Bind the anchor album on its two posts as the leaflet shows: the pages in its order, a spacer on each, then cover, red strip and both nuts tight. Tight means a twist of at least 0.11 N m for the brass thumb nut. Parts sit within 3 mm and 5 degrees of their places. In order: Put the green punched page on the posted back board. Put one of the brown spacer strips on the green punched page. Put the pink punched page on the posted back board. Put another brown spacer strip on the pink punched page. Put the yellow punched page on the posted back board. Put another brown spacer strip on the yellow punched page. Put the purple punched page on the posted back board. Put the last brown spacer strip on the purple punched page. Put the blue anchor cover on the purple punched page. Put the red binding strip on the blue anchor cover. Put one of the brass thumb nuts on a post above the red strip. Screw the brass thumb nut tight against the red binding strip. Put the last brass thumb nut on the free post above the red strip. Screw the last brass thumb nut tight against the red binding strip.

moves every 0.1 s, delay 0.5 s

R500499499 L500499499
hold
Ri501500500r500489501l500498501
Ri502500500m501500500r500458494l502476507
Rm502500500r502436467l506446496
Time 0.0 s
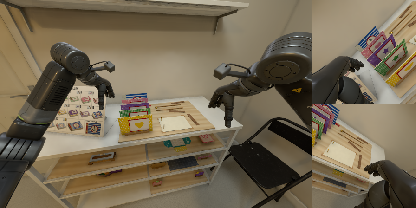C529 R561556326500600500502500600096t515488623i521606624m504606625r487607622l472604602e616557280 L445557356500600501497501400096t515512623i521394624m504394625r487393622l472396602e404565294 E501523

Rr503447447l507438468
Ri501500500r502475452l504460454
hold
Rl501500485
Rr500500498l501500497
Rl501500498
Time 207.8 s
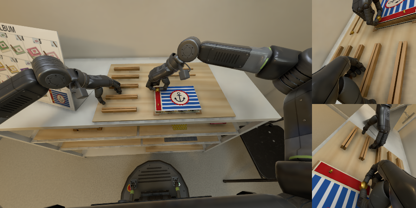C555 R506594334501600500403501523004t517533606i518559607m506545563r490543556l478542551e599538298 L451596325501600502431502427071t515496624i521410625m504410625r487411622l473408608e375564259 E497547

R502500498501545500500
R502500497501549499500
R501500497500551499500
R501500497500552499500e453493516
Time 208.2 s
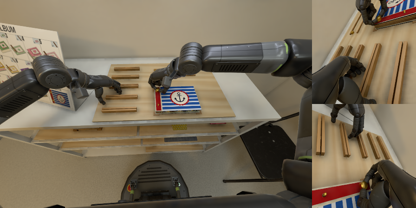C555 R507594333500600500423500564004t517533606i518559607m506545563r490543556l478542551e600532296 L451596325501600501432501427070t515496625i521410625m504410625r487411622l473408608e375564259 E497547

R500500497500552499500 Lt500497500
R500499497501537499500t501502499i501497499
R500500498501518499500t500499500i500501500
Re494498501
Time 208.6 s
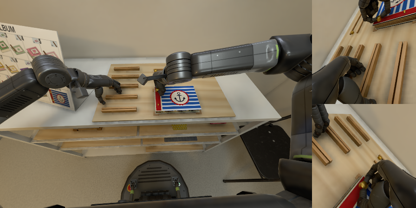C555 R508594331500600500476500597004t517533606i518559607m506545563r490543556l478542551e593529300 L451596325501600501432501427070t515496625i521410625m504411625r487411622l473408608e375564259 E497547

Rt500498500i499502500 Lt500497500e499498498
Rt500497500i499502500
R501499500t500495501i500504500 Lt501497499
Rt500493501i499507500m500499505r500499502l500499501
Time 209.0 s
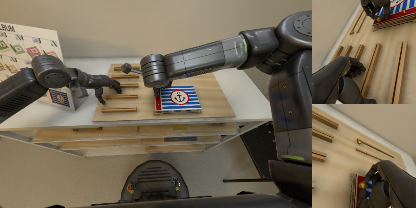C555 R507593330500600501534500594004t517533606i518560608m506545563r490543556l478542551e576527305 L451596325501600501432501427070t515496625i521410625m504410625r487411622l473408608e375564259 E497547

Rt500496500m500500506r500498506l501498505
Rm500500506r500499505l500499504
Ri500501500m500500506r500499503l500499503
R500498500500494500500m500499505r500500502l500500502 Lt500499501
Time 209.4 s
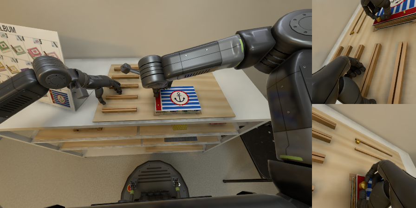C555 R507594330500600501536499593009t517530606i518562608m506545563r490543556l478542551e574527305 L451596325501600501432502427070t515495625i521410625m504411625r487411622l473408608e375563259 E497547

R498497502500486500500r500500502
R498498502499472500500r500500502
R500499501499457500500r500500502l500500502e539505490
R501499500500447501500r500500502
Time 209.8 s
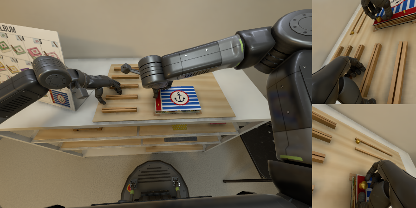C555 R507594330500600501536499593017t517525607i517569608m506544569r490541561l478540555e575527305 L451596325501600502431502427069t515495624i521410625m504411625r487411622l473408608e375563259 E497547

R501499500500444501500r500500502e546508483
R500498500500448501500l501500501e536504484 Lt500500501
R500498501501455501500r500499501e522500488
R499499500500459501500
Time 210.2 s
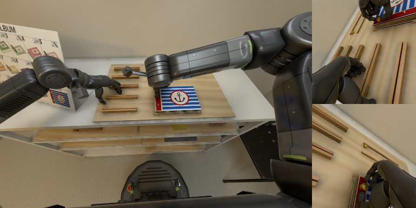C555 R506594331501600500508500600016t517525607i517569608m506543574r490541563l478540557e579527304 L451596325501600501431502427069t515495624i521410625m504411625r487411622l473408608e375563259 E497547

R499499500500460501500l500499501 Lt500500499
R499499500500461501500 Lt500503499i499501500m501498500
R500499500500461501500e500518504 Lt500498500i499503501m500501500
R500499500500459500500 Lt500492500i499506501m500502500
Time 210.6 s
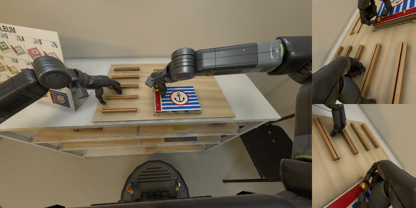C555 R506594332501600500439501579016t517525607i517569608m506543574r490541565l478540559e595530298 L451596325501600501432502427069t515495625i521410625m504411626r487411622l473408608e375563259 E497547

R499499500500456500500 Lt500494500i500504500
R499500499500452500500e477525515 Lt500496500i500501500m500501500
R499499499500448500500 Lt500498500
R499499498500445500500e459512517 Li500498500
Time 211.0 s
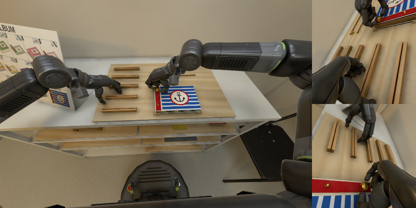C555 R506593332501600500406500535016t517525607i517569608m506543574r490540566l479539560e600533297 L451596325501600501432502427069t515495624i521411625m504411625r487411622l473408608e375563259 E497547

R499499497500444500500 Lt500499500
R500500497500443500500e447502514
R500500498500444499500 Lm501500500
R500499498500456499500 Lt501500500i500498500
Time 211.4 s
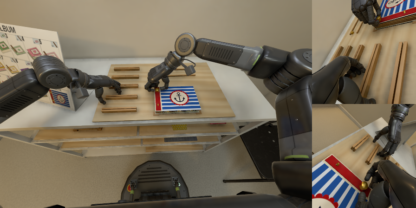C555 R505593333500600500404500472016t517525607i517569608m506543574r490540566l479539560e594543301 L451596325501600501431501427066t515494624i521414625m504411625r487411622l473408608e375563259 E497547

R500499499500477499500
R501499500501493499500 Lt500501500
hold
hold
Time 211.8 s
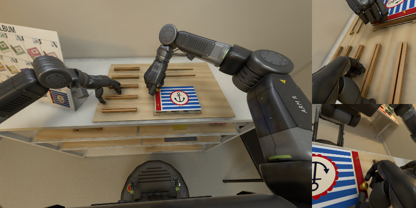C555 R504594332499600500452499412016t517525607i517569608m506543574r490540566l479539560e576547308 L451596325501600501431501427067t515494624i521413625m504411625r487411622l473408608e375563259 E497547

R501500499
hold
Rt501506500i501494500
R501500499t501509500i501492500
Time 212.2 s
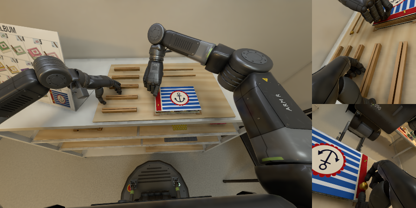C555 R504593332499600500481499402016t517525607i517569608m506543574r490540566l479539560e565547310 L451596325501600501431501427067t515494624i521412625m504411625r487411622l473408608e375563259 E497547

Rt500503499i500497499l500501499
R501500499500501500500t500499500i500499500l500501500
R501499499500513500500t500495500i501495500e512498499
R501499500500532500500i500496501
R502499502501546500500i501495500e545500492
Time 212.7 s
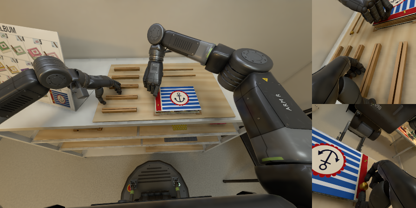C555 R504594332500600500480500402009t517529607i518564608m506543574r490540566l479539560e565547310 L451596325501600501431501427067t515494624i521412625m504411625r487411622l473408608e375563259 E497547

R502499502500551501500t500505498i500498498
R502498501500552501500t501510497i501494496m500500497r500500497l501500498e550495485
R502498501500552501500t501513495i502490494
R502498501501552501500m500500497r500500497l501500497e539484483
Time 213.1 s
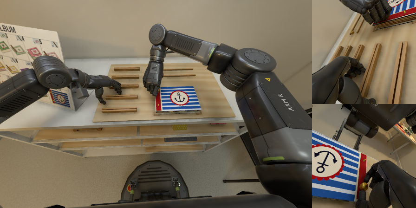C555 R504594332500600500468500405009t517528607i518561608m506543574r490540566l478540559e567547309 L451596325501600501431501427067t515494624i521412625m505411625r487411622l473408608e375563259 E497547

R502498501501551501500t501510496i502489494m500500497r500500497
R501497500501547501500t501510496i501488494m500500497r500500497l501500498e523470484
R501497500500543501500m500500497r500500497l500500498e513463486
R501497500500539501500m500500497r500500497l500500498
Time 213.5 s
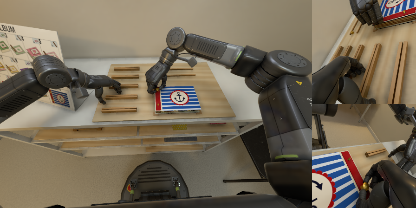C555 R505594333501600500414501448005t518531605i518560608m507543572r490540564l479540559e585546305 L451596325501600501432501427068t515494624i520412625m505411625r487411622l473408608e375563259 E497547

R501498500500537501500m500500497l500500498
R501498500500536501500m500500497r500501497l500501498e498484497
R502498500500536501500e497504503 Le500503499
R502499500500541500500m500501498l500501498e494513508
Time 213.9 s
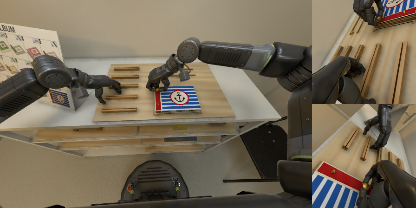C555 R506594332501600501401501515004t518533606i518559608m507543569r490540561l479540556e598538299 L451596325501600501432501427068t515494624i520412625m505411625r487411622l473408608e375563259 E497547

R502499500500547500500
R502499499501551500500r499501499l500501498
R502498499501553500500
R502499499500553500500
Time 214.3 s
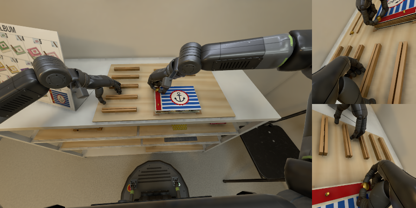C555 R506594332500600500421500562003t518533606i518559608m507543565r491540558l479540553e598525296 L451596325501600501432501427068t515494624i520412625m505411625r487411622l473408608e375563259 E497547

R502500499500551500500t499508496i502489493m500501499r500501500e452492512
R502499499500537500500t500504498i501495497e463489506 Le499499498
Rt500499500i500500501m500499500r500499500
R503499500500488500500i500501500m500499501r500499500
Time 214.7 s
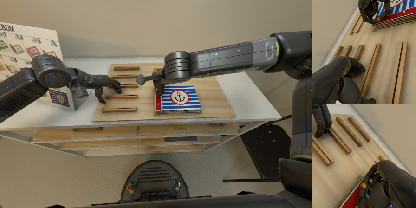C555 R507593331500600500476500597004t519533606i518559608m507544563r490541557l478541551e592528300 L451596325501600501431501427068t515494624i521412625m505411625r487411622l473408608e375564259 E497547

R502500500500461500500t500498500i500502500e534503492
R502500501500446500500t500498500i500502499
R501499501500440500500t499496499i499504499e551510484
R500499500500444500500t498492500i499508499m500499505r500499502l501498503e541506484
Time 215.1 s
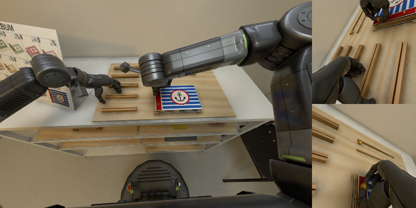C555 R506593330500600500535500594005t518533606i518560609m507545563r490542556l478542551e575525304 L451596324501600501431501427068t515494624i521412625m505411625r487411622l473408608e375564259 E497547

R499498499500451501500i499506499m500499507r500499506l501498505e530502486
R499499499500455501500t499497501m500499507r500499505
R499499500500458502500t500501500m500500506
R499499500500461502500r500501504l500500502e510512498
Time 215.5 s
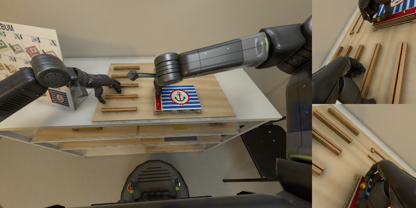C555 R507593331501600500483500599008t519530606i518562608m507544564r490541556l478542551e585525302 L451595324501600501432501427068t515494624i520412625m505411625r487411622l473408608e375563259 E497547

R500498500501463502500e504513501
R499498500501462501500l500500502
R499499499500460501500m500501501r500500502l500500502
R499500498500458500500
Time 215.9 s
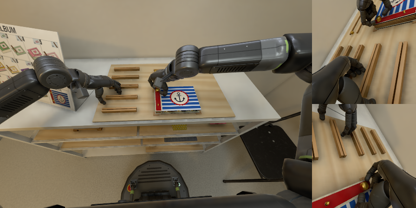C555 R507594332502600500425501566017t517523607i517569607m507543571r490540561l479540555e597528297 L451596325501600501431501427068t515495624i520412625m505411625r487411622l473408608e375563259 E497547

R499500499500452500500l500500502e476522515
R499499499500445500500
R498499498500442500500
R499499498500442500500e448508517
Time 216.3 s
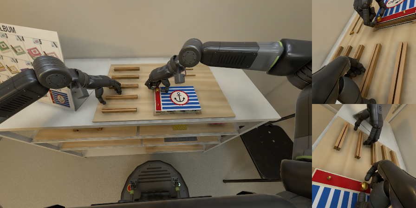C555 R506594333501600501402500518016t517525606i517569607m507543574r490541565l479540557e599534297 L451596325501600501432501427068t515495624i520412625m505411625r487411622l473408608e375563259 E497547

R500499498500442500500
R500499498500444499500e446498509
R500500498501462499500
R501499499501483499500
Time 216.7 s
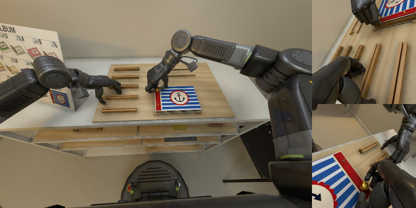C555 R505594333500600500413500450016t517525606i517569607m507544574r490540566l478540559e590544303 L451596325501600501431501427068t515495624i520412625m505411625r487411622l473408608e375563259 E497547

hold
hold
hold
hold
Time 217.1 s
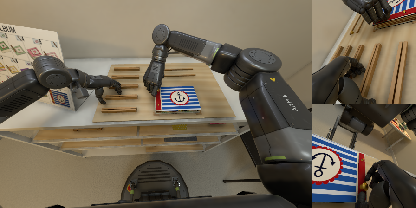C555 R504594332499600499474499404016t517525606i517569607m507544574r490540566l478540560e569546309 L451596325501600501431501427068t515495624i520412625m505411625r487411622l473408608e375563259 E497547

hold
R500500500
hold
hold
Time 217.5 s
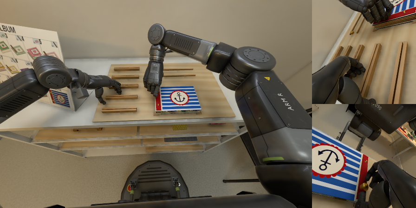C555 R504594332499600500480500402016t517525606i517569607m507544574r490540566l478540560e566546309 L451596325501600501431501427068t515495624i521412625m505411625r487411622l473408608e375563259 E497547

hold
Rt500505500i500495500
R501499500t500510500i501490500
R502498500500501500500t500504500i500499500
R501498499500505500500t500504498i500497498m500500498r500500498l501500499
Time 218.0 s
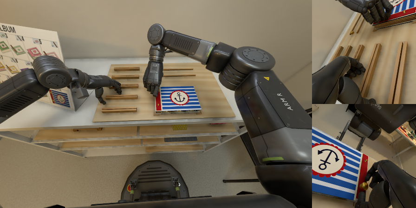C555 R504594332499600500480500402016t517525606i517569607m507544574r490540566l478540560e565546310 L451596325501600501431501427068t515494624i521412625m505411625r487411622l473408608e375563259 E497547

R501499499500522500500t500495500i500497500m499500500r500500501l501499500
R501500500500539500500r500500501e536500495
R502499501500549500500m500500501r500500501
R502498501501552500500t500503499i500499499e548495488
R502499501500552501500t501509497i501495496m500500497r500500497l500500498
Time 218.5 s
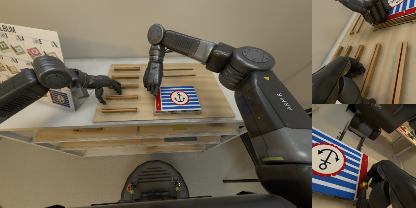C555 R504594332500600500480500402007t517531607i518562608m507544574r490540566l478540560e565546309 L451596325501600501431501427068t515494624i521412625m505411625r487411622l473408608e375563259 E497547

R502498501500553501500t501513495i502491494l500500497e543487483
R502498501500552501500m500500497r500500497l501500497
R502498500501550501500t501510496i502490495m500500497r500500497l501501497e529472482
R502498500501544501500i502489495m500500497r500500497e518464484
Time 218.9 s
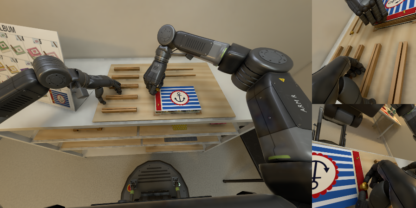C555 R504594333501600500439501421010t517527606i518561608m506544574r490540566l479539560e577546308 L451596325501600501431501427068t515494624i521412625m505411625r487411622l473408608e375563259 E497547

R502498500501540501500m500500497r500500497l500500498
R502498500500537501500m500500497r500500497l500500498
R501499499500536500500m500500497l500500498
R501499499500535500500m500500497r500501497l500501498e494487499
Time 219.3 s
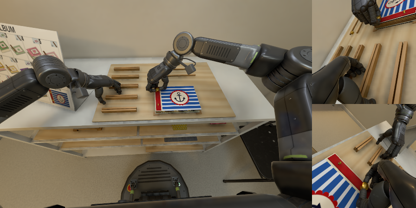C555 R505594333501600500402501483005t517532605i518560607m506544571r490540563l479539557e594541301 L451596325501600501431501427068t515495624i520412625m505411625r487411622l473408608e375563259 E497547

R501499499500535500500e497508505
R502499499500541500500m500501498l500501498e491513510 Le500504500
R501499499500546500500m500501498r499501499
R501499499500550500500
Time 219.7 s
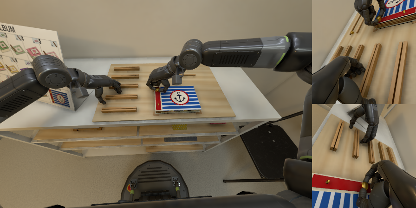C555 R506594333500600501408500540004t518533606i518560608m506544568r491540560l479539554e599527296 L451596325501600501431501427068t515494624i520412625m505411625r487411622l473408608e375563259 E497547

R501499499500552500500e458491515
R501499499500553500500r500501499l500501500
R501499499500550500500t500507497i501491495e454493512
R501499500499533500500t500503499i500496498
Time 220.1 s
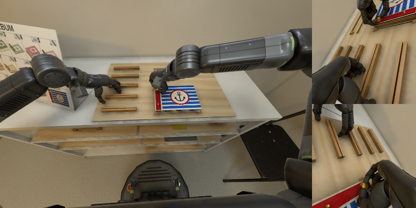C556 R507593331500600500440500580004t518533606i518560608m506544564r491541557l479540552e596525296 L451595324501600501432501427068t515495624i520412625m505411625r487411622l473408608e375563259 E497547

R501499500499512499500t500499500i500501500r500499500l500499500
R502500501499483500500
R502500501499458500500t500498500i500502500e539503491
R502500501499445500500t500497500i500503499
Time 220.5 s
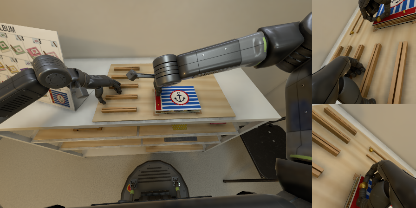C555 R507594331500600501507499600005t518533606i518560608m506545563r490542557l478541551e581524303 L451596325501600501431501427068t515494624i520412625m505411625r487411622l473408608e375564259 E497547

R501499501500442500500t499495500i499506500m500500501r500500501l501500501e549508484
R501500501500447500500t499493501i499506500m500499505r500498503l500500503e539505485
R500499500500452500500t499496500m500498507r500499505l500499503
R499499499499456501500t500499500m500498508l501499506e519504492
